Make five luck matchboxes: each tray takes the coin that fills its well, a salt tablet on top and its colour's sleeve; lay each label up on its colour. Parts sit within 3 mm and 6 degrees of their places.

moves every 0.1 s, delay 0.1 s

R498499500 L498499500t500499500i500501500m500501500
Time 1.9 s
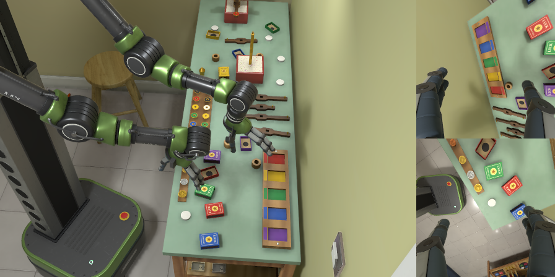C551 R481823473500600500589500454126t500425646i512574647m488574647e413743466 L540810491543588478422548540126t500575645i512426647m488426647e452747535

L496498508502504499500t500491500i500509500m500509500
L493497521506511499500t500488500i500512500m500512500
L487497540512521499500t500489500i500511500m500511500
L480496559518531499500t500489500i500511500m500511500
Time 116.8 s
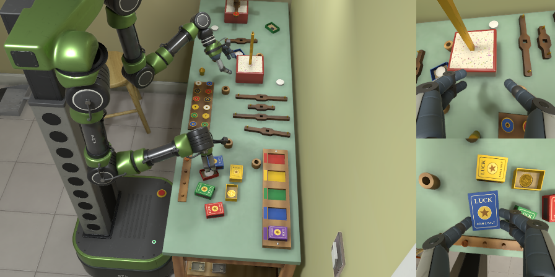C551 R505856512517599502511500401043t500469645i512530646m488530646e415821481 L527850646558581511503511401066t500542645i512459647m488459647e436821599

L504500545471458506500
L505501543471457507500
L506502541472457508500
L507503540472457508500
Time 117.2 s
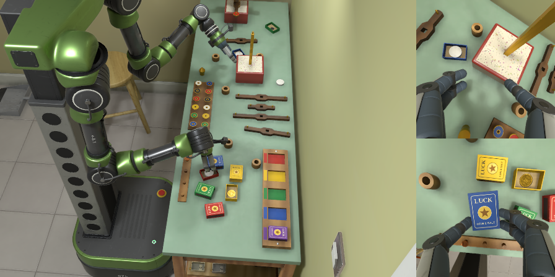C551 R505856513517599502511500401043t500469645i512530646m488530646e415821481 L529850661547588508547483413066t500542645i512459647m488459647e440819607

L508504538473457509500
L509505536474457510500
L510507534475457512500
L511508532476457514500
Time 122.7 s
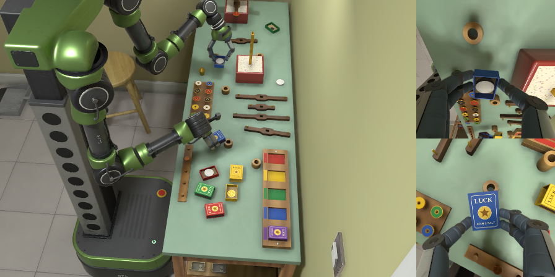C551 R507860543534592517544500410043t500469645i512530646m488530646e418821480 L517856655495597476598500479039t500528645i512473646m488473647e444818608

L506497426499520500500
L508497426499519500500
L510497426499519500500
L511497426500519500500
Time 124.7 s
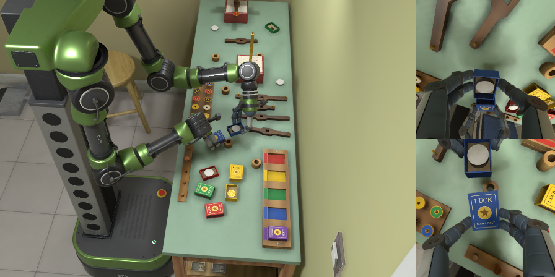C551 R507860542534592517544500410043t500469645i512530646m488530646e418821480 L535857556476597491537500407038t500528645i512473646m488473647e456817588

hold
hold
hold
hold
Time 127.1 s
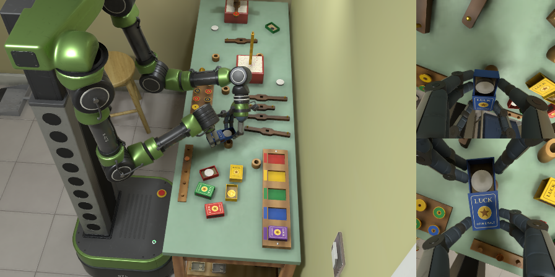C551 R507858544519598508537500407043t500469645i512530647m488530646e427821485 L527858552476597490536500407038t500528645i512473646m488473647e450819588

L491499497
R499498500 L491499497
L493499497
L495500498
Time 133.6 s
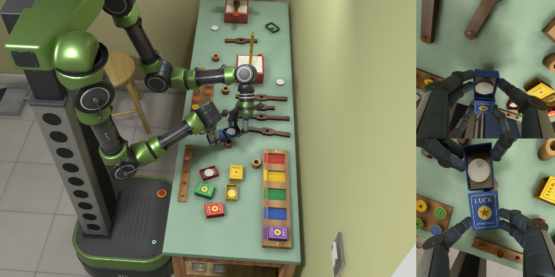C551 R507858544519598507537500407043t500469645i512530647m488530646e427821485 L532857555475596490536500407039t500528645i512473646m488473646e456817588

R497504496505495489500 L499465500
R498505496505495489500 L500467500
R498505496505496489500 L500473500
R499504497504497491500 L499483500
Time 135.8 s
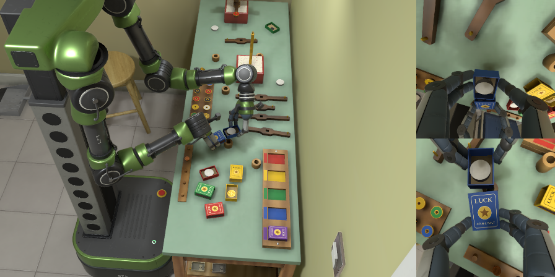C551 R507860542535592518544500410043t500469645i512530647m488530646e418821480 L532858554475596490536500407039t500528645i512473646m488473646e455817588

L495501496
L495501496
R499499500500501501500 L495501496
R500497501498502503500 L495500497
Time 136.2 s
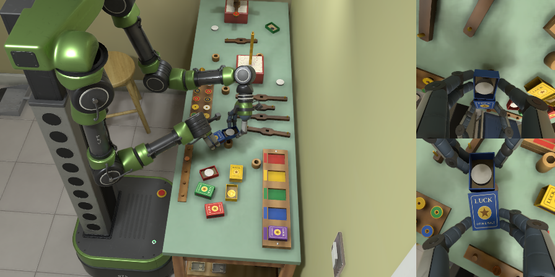C551 R507860542535592518544500410043t500469645i512530647m488530646e418821480 L530858553475596491536500407039t500528645i512473646m488473647e453818588

R500495502496504507500 L494500497
R501493504495505510500 L493499498
R502493504495505512500 L492499498
R501494504495504511500 L492499498
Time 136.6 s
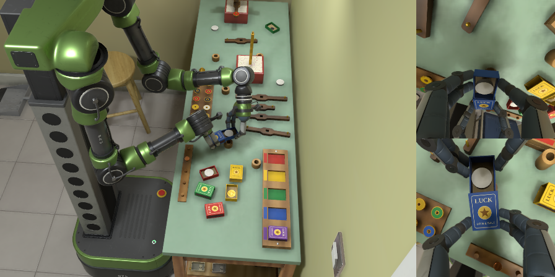C551 R507859543529595513541500409043t500469645i512530647m488530646e423821483 L529858552475596490536500407039t500528645i512473646m488473647e452818588

R501495503496504509500 L491499498
R500496502497503507500 L491499497
R500496501498502505500 L492498497
L492499497
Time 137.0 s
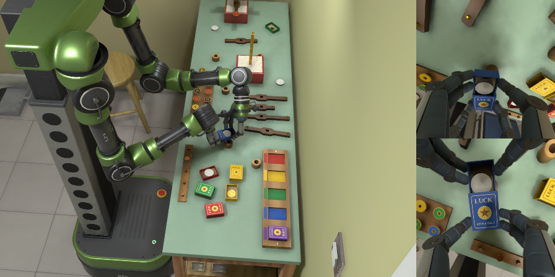C551 R507858544520598508537500407043t500469645i512530647m488530646e427821485 L526858552475596490536500407039t500528645i512473646m488473647e450819588

R499498500499501502500 L492499497
L492499497
hold
hold
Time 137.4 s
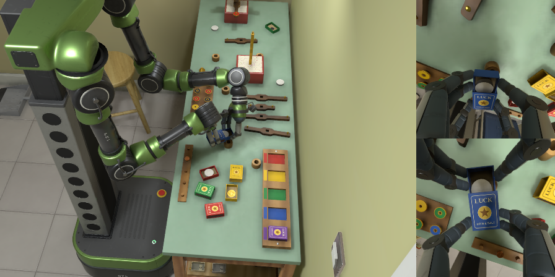C551 R507857544517598507536500407043t500469645i512530647m488530646e428821486 L524858551475596490536500407039t500528645i512473646m488473647e448819588

hold
hold
R500500500500500499500 L504499502
R500500500501499498500 L510499504
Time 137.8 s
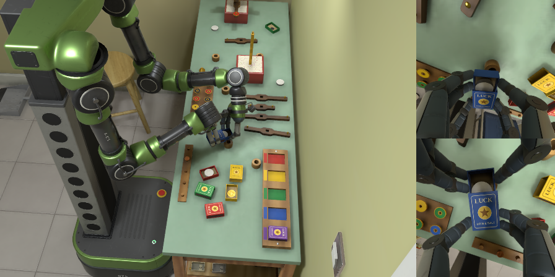C551 R507857544517598507536500407043t500469645i512530647m488530646e428821486 L524858550475596490536500407039t500528645i512473646m488473647e448819588

L517499507
L520499509
L519499509
R499499500500500499500 L517496509
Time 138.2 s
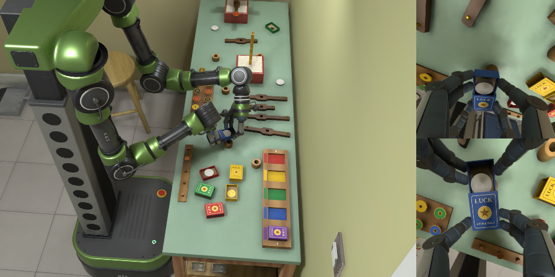C551 R508857544519598508537500407043t500469645i512530647m488530646e428821485 L529858553475596490536500407039t500528645i512473646m488473647e453818588

R498501499501499496500 L510490506
R497502498502498493500 L506481503
R497504497504496491500 L501472501
R497505496505495490500 L500465501
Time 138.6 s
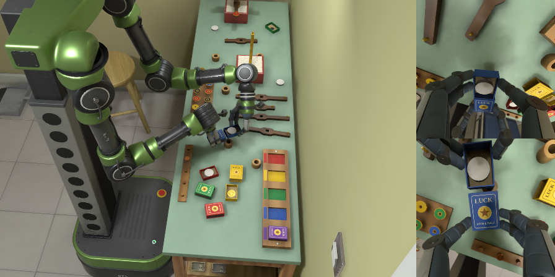C551 R507858544523597509538500407043t500469645i512530647m488530646e425821484 L533855554475596490536500407039t500528645i512473646m488473647e456817588

R497505496505495489500 L500467500
R497505496505496489500 L500473500
R498504497504496491500 L499483500
R499503498503497493500 L499493500
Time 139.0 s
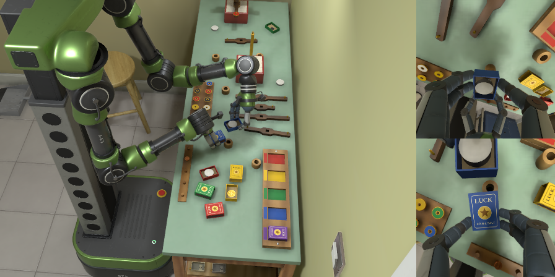C551 R507859543533593516543500410043t500469645i512530647m488530646e419821481 L533845555475596490536500407039t500528645i512473646m488473647e459816588

L498507500
R499501499 L499520500
L499530500
L499534500
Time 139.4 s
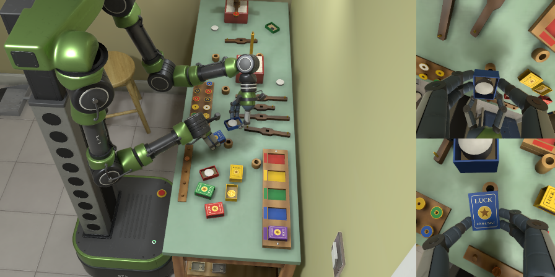C551 R507860542537591518545500411043t500469645i512530647m488530646e417821480 L533848555475596491536500407039t500528645i512473646m488473647e458816588

L498529500
L497521499
L498512499
hold
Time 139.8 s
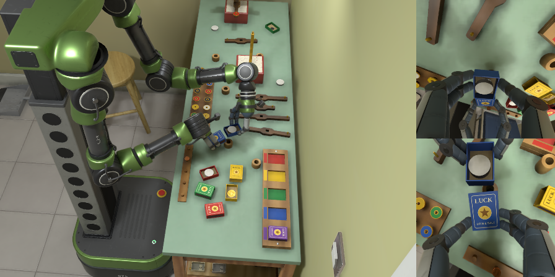C551 R507860542537591518545500410043t500469645i512530647m488530646e417821480 L533856554475596490536500407039t500528645i512473646m488473647e456817588

hold
L499500500
hold
hold
L498499500
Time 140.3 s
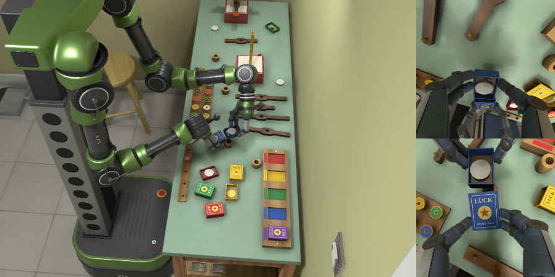C551 R507860542537591518545500410043t500469645i512530647m488530646e417821480 L532857554475596490536500407039t500528645i512473646m488473647e455817588

L497500498
L496500497
L495500497
L495500497
L495501496
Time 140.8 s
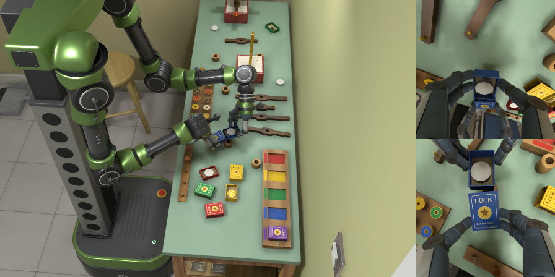C551 R507860542537591518545500410043t500469645i512530647m488530646e417821480 L531858554475596491536500407039t500528645i512473646m488473647e454817588

L495501496
R499499500500501501500 L495501496
R500498501499502503500 L495501497
R500495502497503507500 L494500498
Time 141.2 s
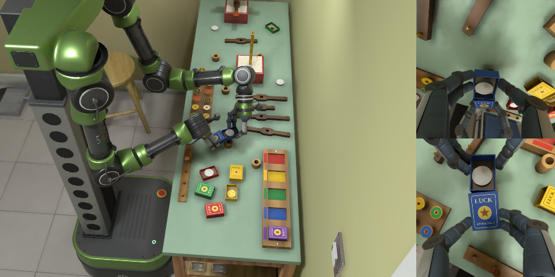C551 R507860542536591518544500410043t500469645i512530647m488530646e417821480 L530858553475596491536500407039t500528645i512473646m488473647e453818588

R501493503495505510500 L493499498
R502492504495505512500 L492499498
R502493504495505511500 L491499498
R502494504496504509500 L490499497
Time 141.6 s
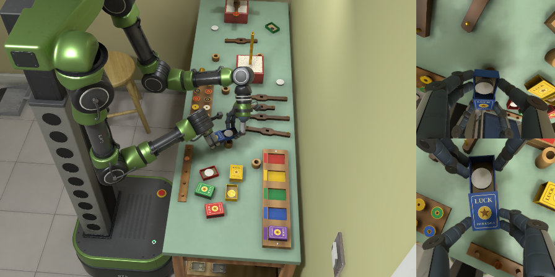C551 R507859543528595512540500408043t500469645i512530647m488530646e423821483 L529858552475596490536500407038t500528645i512473646m488473647e452818588

R501495503497503507500 L490499497
R500497502498502505500i500492498m500493499 L490499497
L491499497
R500498500 L491500497
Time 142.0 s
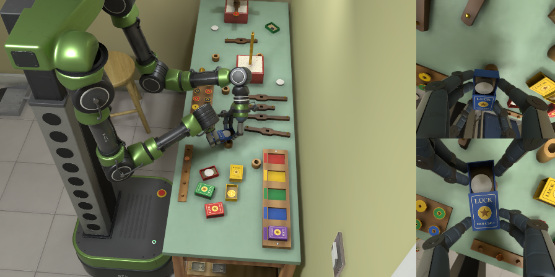C551 R507858544520598508537500407043t500469645i512530647m488530646e427821485 L526858551475596490536500407038t500528645i512473646m488473647e449819588

L492500497
hold
R500499500500500500500
L497499499
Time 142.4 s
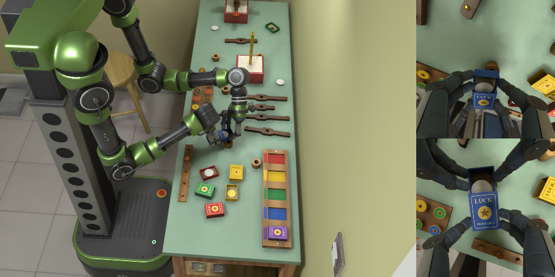C551 R507858543519598508537500407043t500469645i512530646m488530646e427821485 L524858550475596490536500407038t500528645i512473646m488473647e448819588

hold
hold
R502494500500500505500 L499498500500500505500
R503490500500500509500 L501496500500500510500
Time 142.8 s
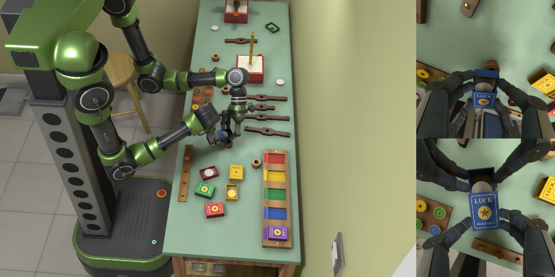C551 R507857543518598508537501407043t500469645i512530646m488530646e428821485 L524858550474596490536500407038t500528645i512473646m488473647e448819588

R505486500501500514500 L503495500500500514500
R506486500501500515500 L503495500501500515500
R504488500 L502496499501500511500
R502492500
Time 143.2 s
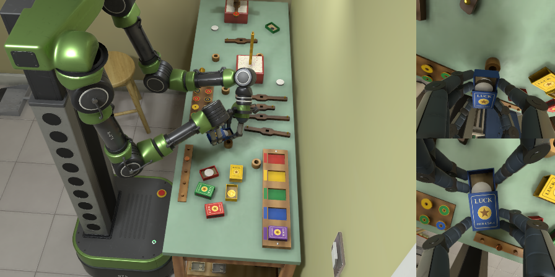C551 R509854544504600509536507407043t500469645i512530646m488530646e436820488 L525857550461592491536506407038t500528645i512473646m488473647e456817587

R500496500500500503500 L499498500500500503500
R499498500500500500500 L498498500500500500500
R498503500500500495500 L497500500500500495500
R496508500500500490500 L497503500499500490500
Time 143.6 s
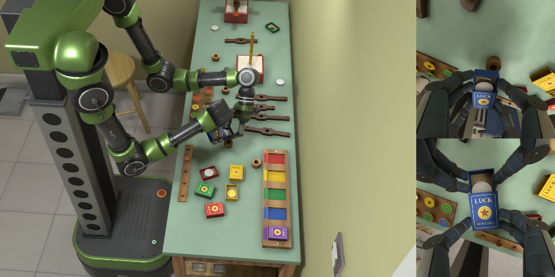C551 R509853544503600509536507407043t500469645i512530646m488530646e437820489 L525856550460591491536507407038t500528645i512473646m488473647e457817587

R495512500499500486500 L495504500499500486500
R494513500499500485500 L494504500499500485500
R495510500499500488500
hold
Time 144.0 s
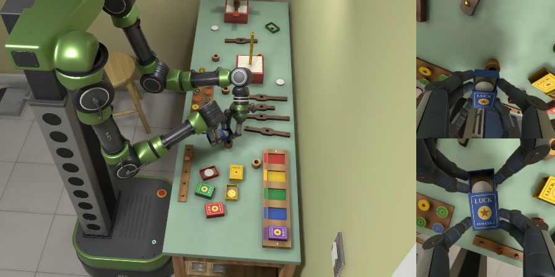C551 R507857544517598508537501407043t500469645i512530646m488530646e429821486 L524858550473596490536501407038t500528645i512473646m488473647e449819588

L499501500500500497500
hold
hold
hold
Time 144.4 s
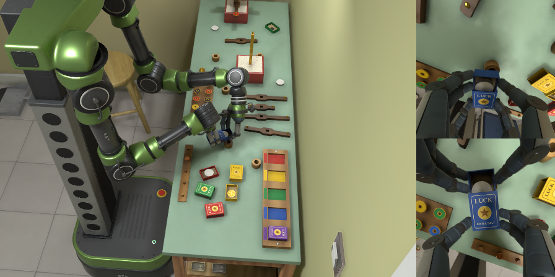C551 R508858544520598508537500407043t500469645i512530646m488530646e428821485 L524858550475596490536500407038t500528645i512473646m488473647e448819588

hold
hold
R501496499501500504500 L500498499501500504500
R502493499502500508500 L501497499502500508500
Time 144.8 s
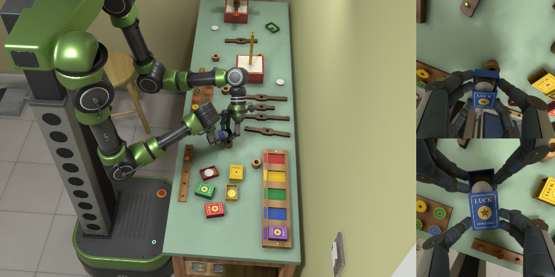C551 R507857544518598508537501407043t500469645i512530646m488530646e428821485 L524858550474596490536501407038t500528645i512473646m488473647e448819588

R503490499503500511500 L502496499503500511500
R503489499504500511500 L502496499503500511500
R502492499503500508500 L501496499503500508500
hold
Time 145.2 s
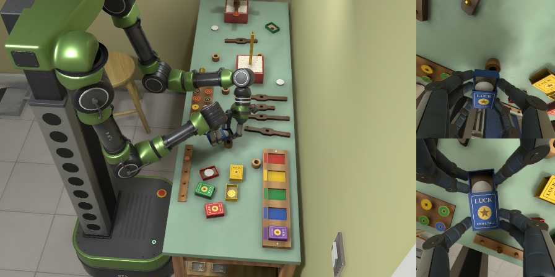C551 R508855543508599511536508407043t500469645i512530646m488530646e433820487 L525857550464593493536507407038t500528645i512473646m488473647e454817587

R498501500499500498500 L498499500500500498500
R497505501498500493500 L497502500498500493500
R496509501497500490500 L496503501497500490500
R496509501497500489500 L496503501496500489500
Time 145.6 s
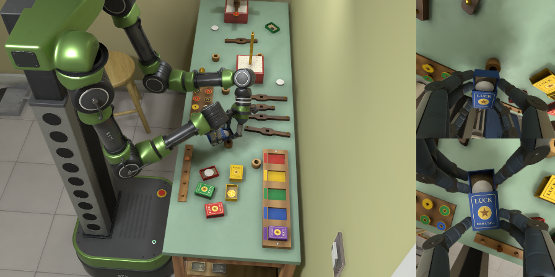C551 R508856543512599510537505407043t500469645i512530646m488530646e431820487 L524857550468594492536505407038t500528645i512473646m488473647e452818587

R497507501498500491500 L497502501497500492500
L498501500
R499501500
hold
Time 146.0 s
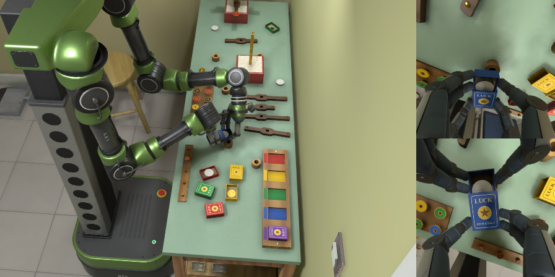C551 R508857544519598508537500407043t500469645i512530646m488530646e428821485 L524858550475596490536500407038t500528645i512473646m488473647e448819588

hold
hold
L500499500t500493498i500506499m500506499
L501500501t500498500i500502500m500502500
L503500501t500501500i500499500m500499500
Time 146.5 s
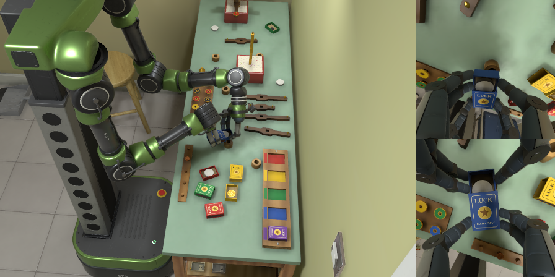C551 R508857544520598508537500407043t500469645i512530646m488530646e428821485 L524858550475596490536500407039t500529645i512472647m488472647e448819588

L505500502t500502500i500498500m500498500
L513503505497500506500t500503500i500497500m500497500
L520505510495500512500t500504500i500496500m500496500
L517505520495500513500t500504500i500495500m500495500
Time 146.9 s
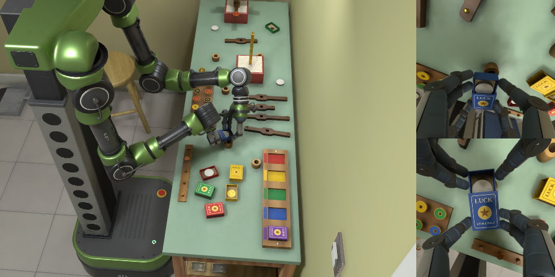C551 R508857544519598508537500407043t500469645i512530646m488530646e428821485 L528859552468594487536500407046t500533645i512469647m488469647e453818588

L508503527
L496501524t500502500
L487499514
L483498503
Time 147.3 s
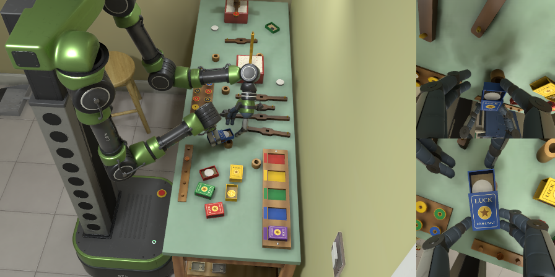C551 R508857544519598508537500407043t500469645i512530646m488530646e428821485 L528860559463592485536499407052t500535645i512466647m488466647e457817590

L481497496
L480498493
L479498492
L480498493
